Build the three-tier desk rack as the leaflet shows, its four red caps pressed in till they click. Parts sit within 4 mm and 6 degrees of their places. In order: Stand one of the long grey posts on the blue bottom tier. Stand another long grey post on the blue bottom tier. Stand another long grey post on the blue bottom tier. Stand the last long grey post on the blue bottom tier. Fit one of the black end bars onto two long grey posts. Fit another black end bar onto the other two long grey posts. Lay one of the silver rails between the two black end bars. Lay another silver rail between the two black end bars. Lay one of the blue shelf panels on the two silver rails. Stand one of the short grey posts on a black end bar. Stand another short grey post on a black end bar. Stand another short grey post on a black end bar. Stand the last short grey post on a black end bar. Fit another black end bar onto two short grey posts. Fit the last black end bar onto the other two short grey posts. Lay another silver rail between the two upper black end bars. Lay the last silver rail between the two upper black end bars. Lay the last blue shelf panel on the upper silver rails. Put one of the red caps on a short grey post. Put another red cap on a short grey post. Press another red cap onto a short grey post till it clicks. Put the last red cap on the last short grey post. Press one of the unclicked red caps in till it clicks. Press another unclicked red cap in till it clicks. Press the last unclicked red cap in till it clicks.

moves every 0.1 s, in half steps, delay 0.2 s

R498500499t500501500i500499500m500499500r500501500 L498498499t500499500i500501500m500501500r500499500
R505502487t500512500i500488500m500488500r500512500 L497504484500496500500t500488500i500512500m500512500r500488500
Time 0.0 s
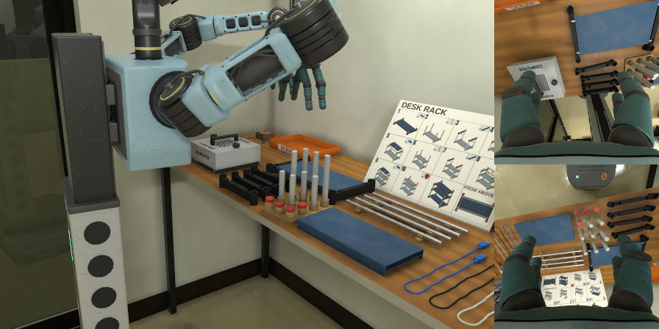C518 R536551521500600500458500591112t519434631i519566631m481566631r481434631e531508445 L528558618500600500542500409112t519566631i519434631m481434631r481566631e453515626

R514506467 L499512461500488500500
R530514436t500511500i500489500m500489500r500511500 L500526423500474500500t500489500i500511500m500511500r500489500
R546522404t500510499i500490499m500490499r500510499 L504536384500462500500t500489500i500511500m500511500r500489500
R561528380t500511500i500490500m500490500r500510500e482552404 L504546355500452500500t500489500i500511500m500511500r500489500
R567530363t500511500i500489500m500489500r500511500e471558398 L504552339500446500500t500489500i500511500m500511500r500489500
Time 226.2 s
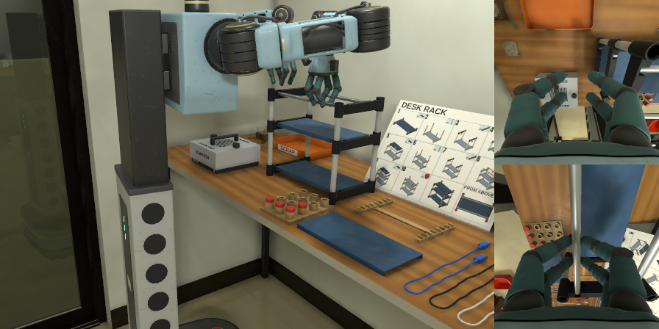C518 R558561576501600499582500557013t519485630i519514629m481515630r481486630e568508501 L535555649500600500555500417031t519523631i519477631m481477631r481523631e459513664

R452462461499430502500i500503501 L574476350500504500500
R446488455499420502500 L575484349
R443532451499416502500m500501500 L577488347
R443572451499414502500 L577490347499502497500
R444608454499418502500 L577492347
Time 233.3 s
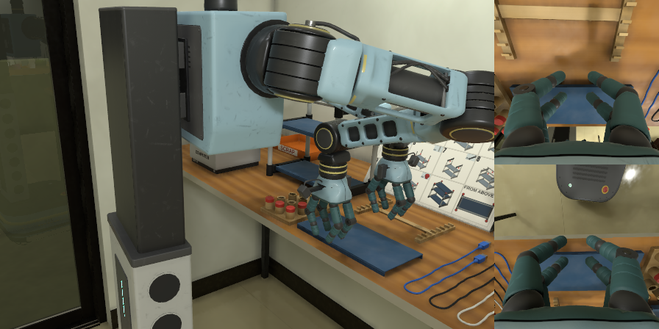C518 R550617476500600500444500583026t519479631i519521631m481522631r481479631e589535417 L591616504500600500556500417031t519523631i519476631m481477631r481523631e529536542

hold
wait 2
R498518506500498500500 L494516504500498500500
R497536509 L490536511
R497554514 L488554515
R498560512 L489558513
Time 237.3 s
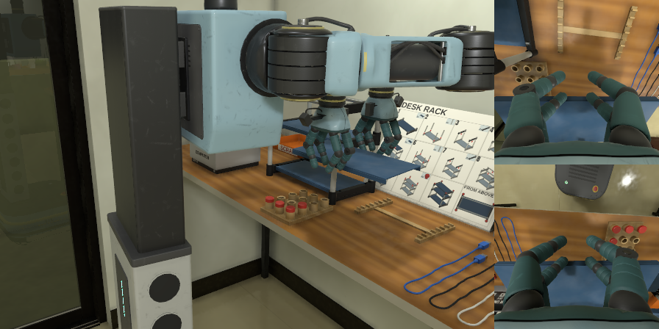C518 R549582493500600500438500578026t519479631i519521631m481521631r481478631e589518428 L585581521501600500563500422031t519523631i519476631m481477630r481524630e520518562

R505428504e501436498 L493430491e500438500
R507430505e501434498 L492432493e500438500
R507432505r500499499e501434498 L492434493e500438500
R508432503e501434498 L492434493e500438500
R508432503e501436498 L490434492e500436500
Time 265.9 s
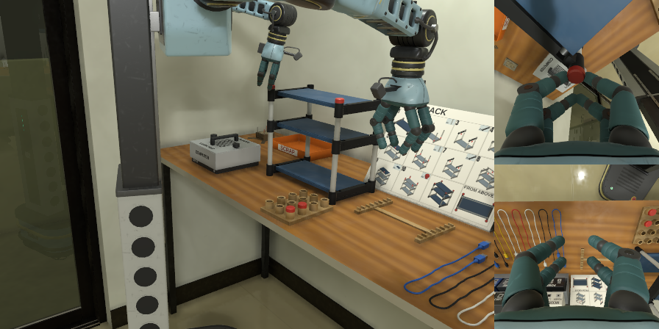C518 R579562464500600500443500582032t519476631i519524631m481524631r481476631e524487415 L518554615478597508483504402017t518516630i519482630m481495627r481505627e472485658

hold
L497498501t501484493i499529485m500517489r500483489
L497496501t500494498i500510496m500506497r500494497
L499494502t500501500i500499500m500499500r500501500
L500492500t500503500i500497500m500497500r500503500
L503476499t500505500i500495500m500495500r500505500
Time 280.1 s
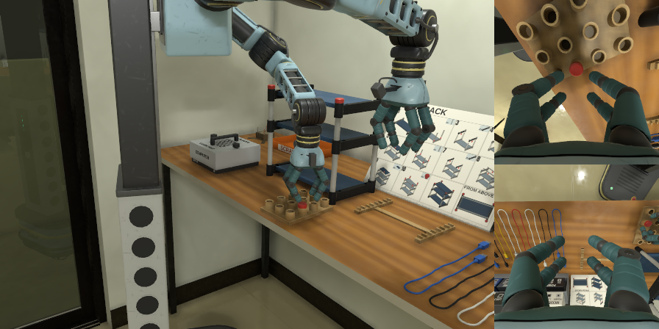C518 R579562464500600500443500582032t519476631i519524631m481524631r481476631e524487415 L542614523500600500598500521034t519525631i519475631m481476631r481525631e518527589

L498518499
L498534499
L498548499
L498548499
L498534499
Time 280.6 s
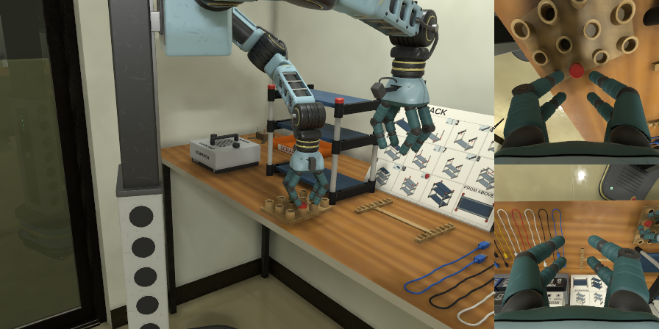C518 R579562464500600500443500582032t519476631i519524631m481524631r481476631e524487415 L542617523500600500598500521034t519525631i519475631m481476631r481525631e517528588

L497520501
hold
hold
hold
hold
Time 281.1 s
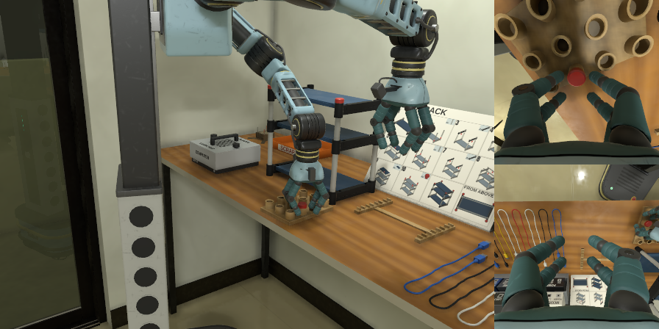C518 R579562464500600500443500582032t519476631i519524631m481524631r481476631e524487415 L542623523501600500598500521034t519525631i519475631m481476631r481525631e515530584

Lt500489500i500511500m500510500r500489500
Lt500493498i500511497m500510497r500489497
Lt500497500i500504500m500503500r500496500
Lt500501500m500504501r500496500
Lt500501501m500501502
Lt500501500m500503501
Lt500493498i500512497m500509497r500491497
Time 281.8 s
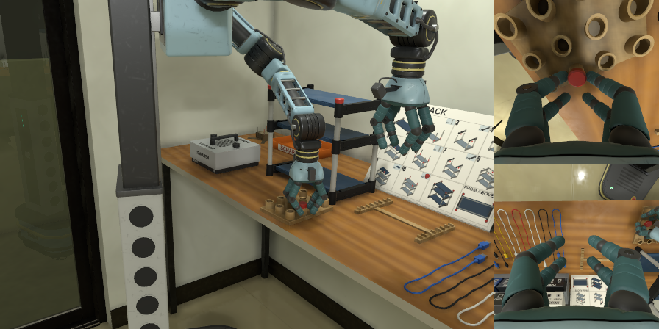C518 R579562464500600500443500582032t519476631i519524631m481524631r481476631e524487415 L542623523501600500598499521024t519520631i519480631m481482630r481517630e515530584

Lt500481492i500529487m500525487r500475487
Lt500472486i500540475m500537475r500464475
Lt500472486i500541473m500531477r500469477
L497490501m500528479r500472479
L497478501i500541472m500528479
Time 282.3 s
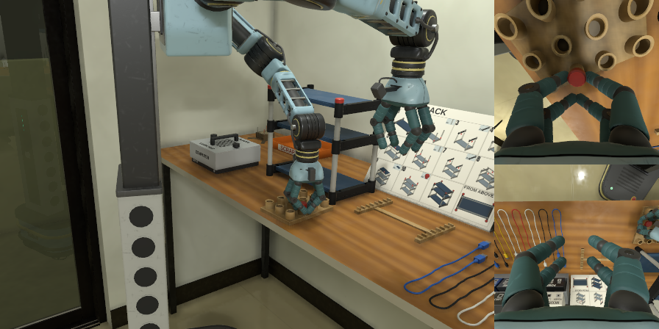C518 R579562464500600500443500582032t519476631i519524631m481524631r481476631e524487415 L542623523501600500598499521018t519517630i519483631m481494627r481505627e515530584

L499458504500498500500
L499438508r500473480
L502412522500492500500t500474487i500540473m500527480
L503384539500486500500
L507360556500480500500
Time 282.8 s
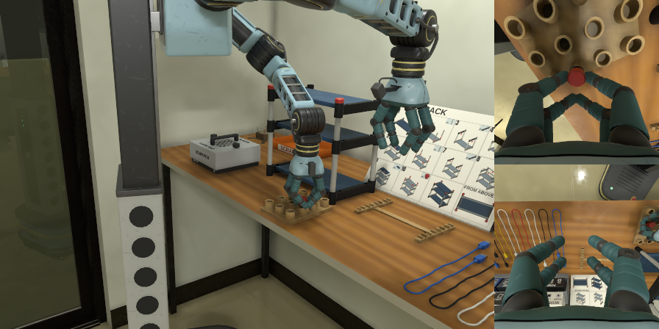C518 R579562464500600500443500582032t519476631i519524631m481524631r481476631e524487415 L542618523501600500598499522018t519517629i519483631m481495627r481504626e517529587

L508346565500476500500
L509340569502474501500
L508338571502474501500
L510338572501472503500
L509338574501472503500
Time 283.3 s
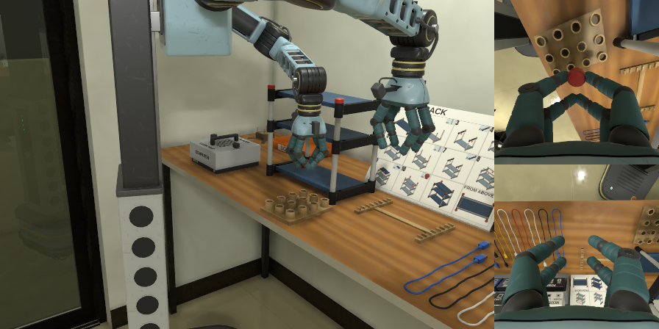C518 R579562464500600500443500582032t519476631i519524631m481524631r481476631e524487415 L544592532501600499594499533018t519517629i519483631m481495627r481504626e522519604

L511348585501468503500
L515368605502460501500
L519394628500452500500
L523420647500444500500
L526442661499438502500
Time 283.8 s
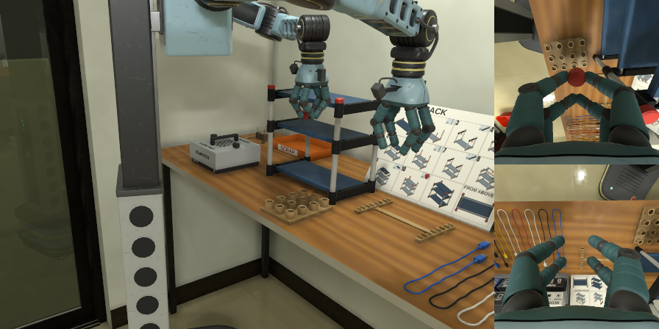C518 R579562464500600500443500582032t519476631i519524631m481524631r481476631e524487415 L546562547501600500585499552018t519517629i519483631m481495627r481504626e521507621

L528456668501436503500
L528468672501434503500
L528478674502434501500
L528490674502432501500
L529498677500432500500e417476557
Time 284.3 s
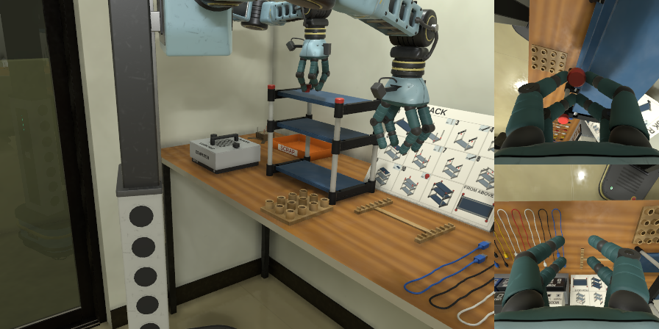C518 R579562464500600500443500582032t519476631i519524631m481524631r481476631e524487415 L551550577501600499559500581018t519517629i519483631m481495627r481504626e508500641

L529502677500432500500
L529504677500432500500
L529504670502434501500
L525506663502438501500
L522504642503446499500
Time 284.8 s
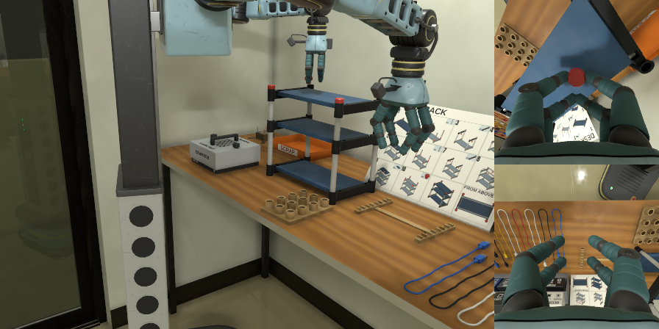C518 R579562464500600500443500582032t519476631i519524631m481524631r481476631e524487415 L557549611501600499517501599018t519517629i519483631m481495627r481504626e492496652

L516504612503458499500
L510502576503470499500
hold
L502500518
hold
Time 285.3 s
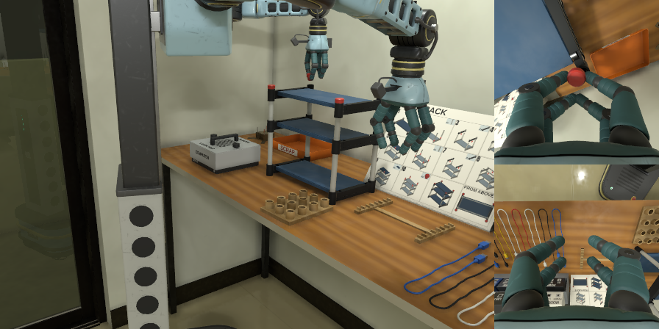C518 R579562465500600500443500582032t519476631i519524631m481524631r481476631e524487415 L562550637500600500482501598018t519517629i519483631m481495627r481504626e486495654

Lt500475488i500541472
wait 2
L497502501498500499500
L498506499
L498510499496500500500
L500512500496500500500
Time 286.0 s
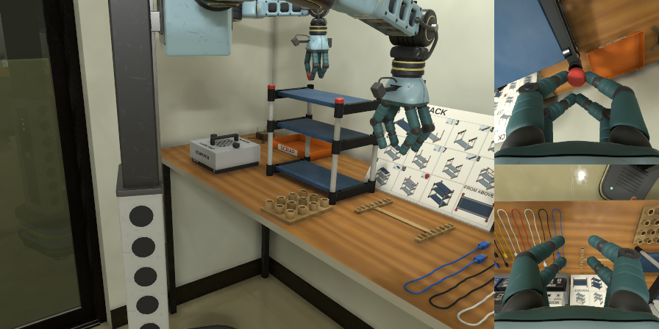C518 R579562464500600500443500582032t519476631i519524631m481524631r481476631e524487415 L562550640501600500479500598018t519517629i519483631m481495627r481504626e486495654

L500514500496500500500
L500514500496500500500
L498514499
L498514499
L498516499
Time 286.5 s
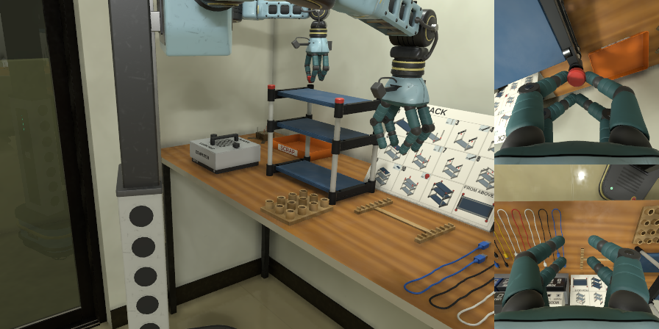C518 R579562464500600500443500582032t519476631i519524631m481524631r481476631e524487415 L563552640500600497479503598018t519517629i519483631m481495627r481504626e487496654

L498516499
L498516499
L498514499
L497514501
L497514501
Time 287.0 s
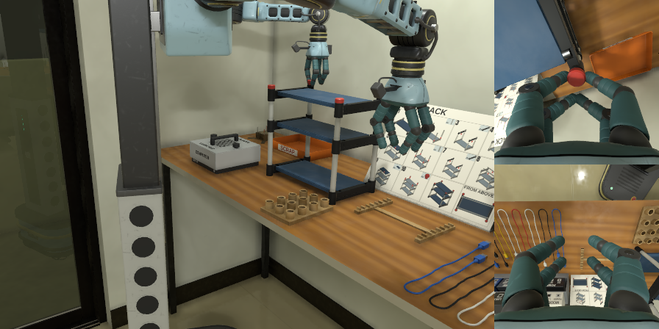C518 R579562464500600500443500582032t519476631i519524631m481524631r481476631e524487415 L563556640500600496479503598018t519517629i519483631m481495627r481504626e487497654

L497516501
L497520501
L497522501
L497520501
hold
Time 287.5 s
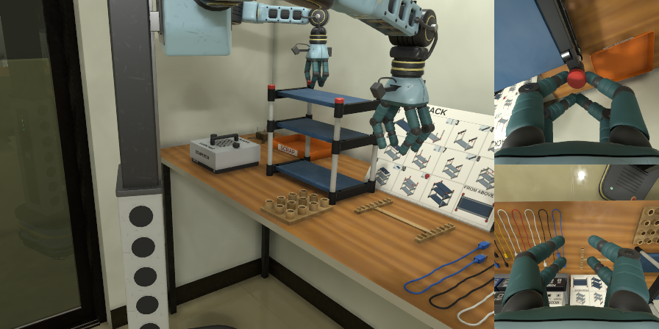C518 R579562464500600500443500582032t519476631i519524631m481524631r481476631e524487415 L563558640500600497479503598016t519516629i519485630m481495627r481504626e487497653

L499500504t500474487i500538475m500528480
hold
hold
hold
L496502500
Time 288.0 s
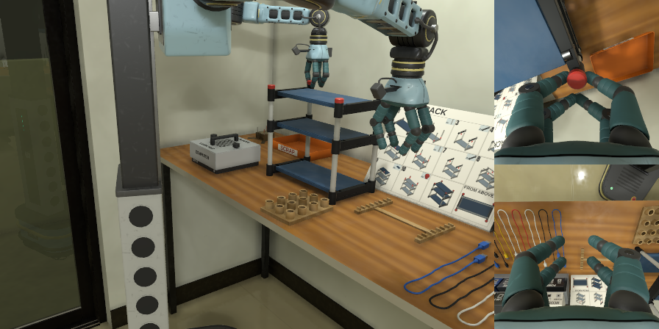C518 R579562464500600500443500582032t519476631i519524631m481524631r481476631e524487415 L563558639500600497479503598016t519516629i519485630m481495627r481504626e488497653

hold
hold
hold
hold
hold
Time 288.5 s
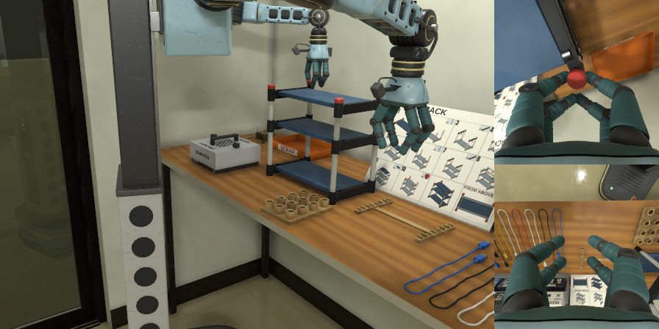C518 R579562464500600500443500582032t519476631i519524631m481524631r481476631e524487415 L563557640500600497479503598016t519516629i519484630m481495627r481504626e487497653

L496502500
hold
hold
R498500499
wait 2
Lt500485494i500523489m500516491r500484491
L497500501t500499499i500502499m500502499r500498499
L497498501t500502500i500498500m500498500r500502500
L497494501t500504500i500497500m500496500r500504500
L497480501t500504500i500496500m500496500r500504500
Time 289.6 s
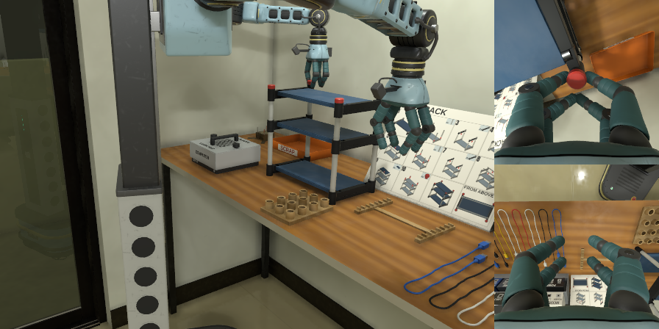C518 R579562464500600500443500582032t519476631i519524631m481524631r481476631e524487415 L563557640500600497479503598017t519517629i519483630m481494627r481505627e487497653

L496466500
L495456502504500500500t500501500i500498500m500495501r500505501
L493454502507500498500t500500501i500498500m500491502r500509502
L495466502507500498500t500501501m500490502r500510503
Lm500491502r500510502
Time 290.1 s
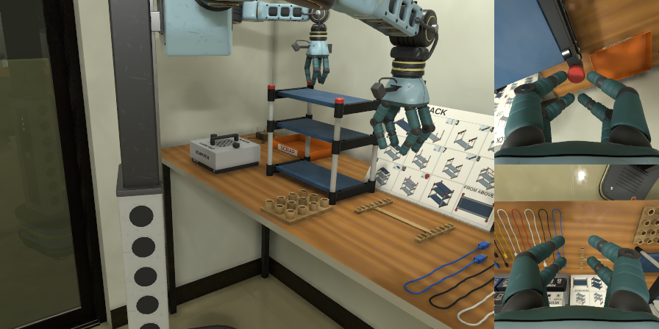C518 R579562464500600500443500582032t519476631i519524631m481524631r481476631e524487415 L563554640500600497479503598027t519522629i519479630m481489628r481510627e487496654

Li500499501m500494502r500507502
Lt500501501m500496502
Lr500503501
hold
Lt500495500i500505500m500505500r500496501
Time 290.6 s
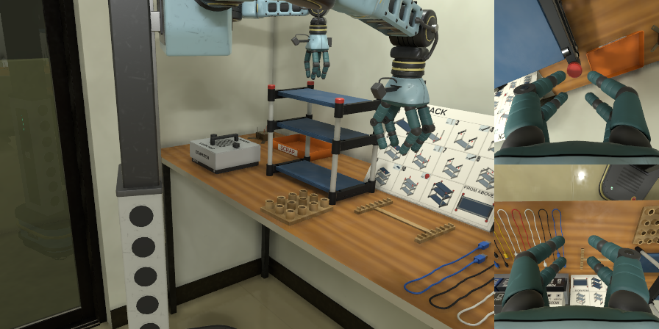C518 R579562464500600500443500582032t519476631i519524631m481524631r481476631e524487415 L562549640501600500479500598030t519523631i519477631m481477631r481522631e486495654

L499498497i500506500
L499496497t500495500m500506500
Lt500495500i500506500m500505500r500495500
Lt500495500i500506500m500505500r500494500
Lt500495500i500506500m500505500r500494500
Lt500495500i500506500m500505500r500494500
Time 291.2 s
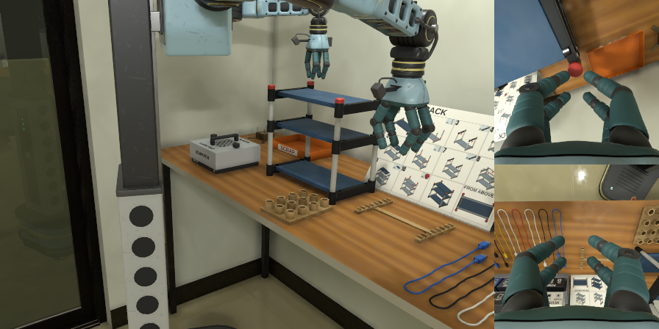C518 R579562464500600500443500582032t519476631i519524631m481524631r481476631e524487415 L563549640501600500479500598017t519516631i519484631m481484631r481517631e486495654

Lt500495500i500506500m500505500r500494500
Lt500495500i500506500m500505500r500494500
Lt500495500i500506500m500505500r500494500
L498510499t500495500m500505500r500494500
L498522499t500497499i500504498m500504498r500496498
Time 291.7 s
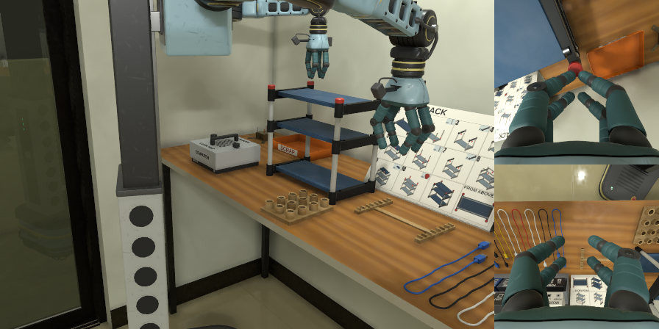C518 R579562464500600500443500582032t519476631i519524631m481524631r481476631e524487415 L563549640501600500479500598001t519509631i519492631m481490631r481509631e486495654

L498530499t500488494i500518491m500517491r500483491
L498530499t500491496i500514494m500513494r500487494
L496530500t500493497i500511495m500511496r500489495
L497536501t500483491i500526484m500525485r500475484
L499536504t500474483i500538470m500537471r500463470
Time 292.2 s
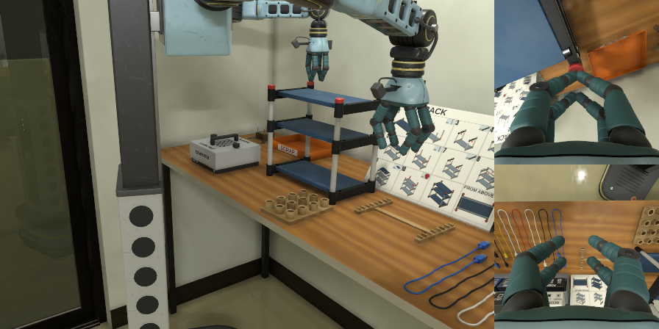C518 R579562464500600500443500582032t519476631i519524631m481524631r481476631e524487415 L563552640501600500479500598000t519506631i519495631m481494631r481505631e487496654

L499532504t500472481i500539467m500539467r500461467
L498518506m500538468
L498500506i500538468
L487484500
L473470488
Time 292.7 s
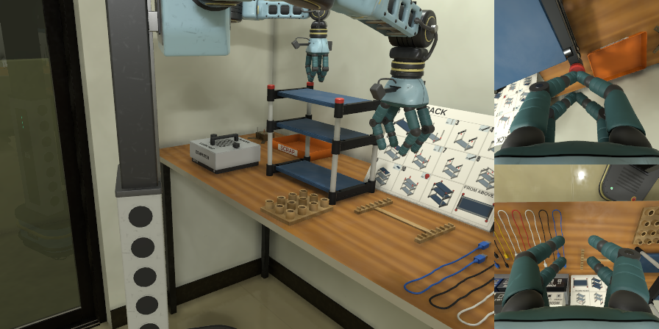C518 R579562464500600500443500582032t519476631i519524631m481524631r481476631e524487415 L562552639500600500479500598000t519505630i519496630m481495630r481504630e488496653

L441468463
L407474440
L380488420
L370496414
L373500415
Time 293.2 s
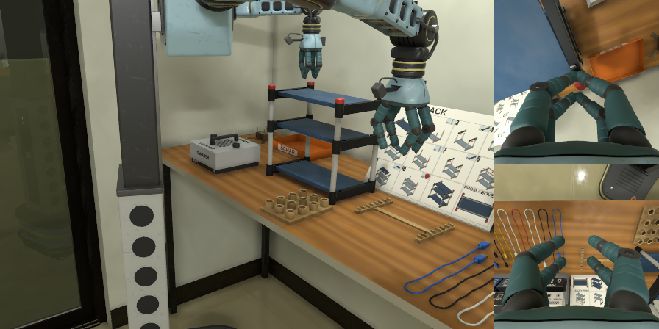C518 R579562464500600500443500582032t519476631i519524631m481524631r481476631e524487415 L554548634501600500479500598000t519505630i519496630m481495630r481504630e481494656

L381502422
L402504436t500476484i500536471m500536471r500464470
L424508451t500481488i500529479m500529479r500471478
L452506469t500487492i500521486m500520486r500479486
Lt500494496i500512493m500511493r500489493
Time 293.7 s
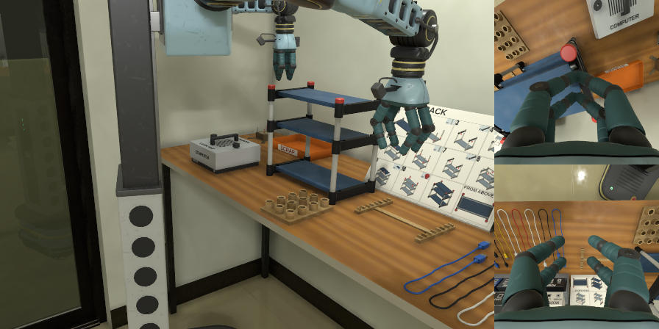C518 R579562464500600500443500582032t519476631i519524631m481524631r481476631e524487415 L532548619502600501479500598000t519505630i519496630m481495630r481504630e466491658

L489502494t500501500i500502499m500501499r500499499
Li500501499m500501499r500499499
Lm500501499r500499499
hold
hold
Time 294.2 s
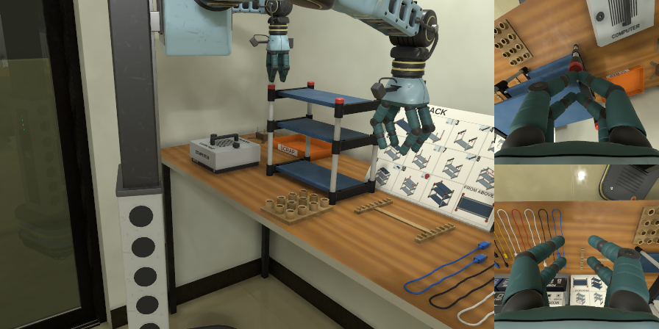C518 R579562464500600500443500582032t519476631i519524631m481524631r481476631e524487415 L527549616501600500479500598000t519508630i519494630m481493630r481506630e464490659

L498510499
L498522499t500503501i500497501m500497501r500502501
L498530499t500501501i500498501m500499501
L498530499m500499501r500501501
L497528501t500503500i500500501m500501500
L499534502m500502500r500499500
L499534504m500503500r500498500
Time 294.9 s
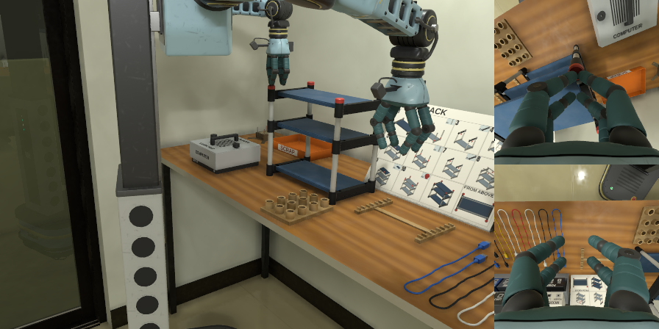C518 R579562464500600500443500582032t519476631i519524631m481524631r481476631e524487415 L528552616501600500479500598000t519510631i519494630m481491631r481508631e464491658

L500530504t500497499i500499500m500504498r500495497
L500514506t500494498i500501499m500506496r500493496
L500494504i500501500m500506497
L510480489499502497500r500494497
L522468468e539504497
